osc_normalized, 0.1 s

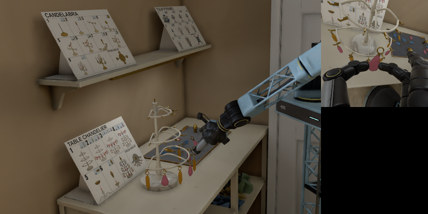R 604 -55 212, 31 -69 -66, -76 -59 26, 21, tips 0 -25 158, 30 95 176, 0 19 160, -30 95 176. Base. Camera 1190 1319 788, -29 -92 -26, -95 31 -5

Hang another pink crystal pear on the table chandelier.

[0.061, 0.015, 0.019, -0.022, -0.012, 0.009, 0.92, 0.000, 0.000, 0.000, 0.000, 0.000, 0.000, 0.000, 0.000, 0.000, 0.000, 0.000, 0.000, 0.000, 0.000, 0.000]
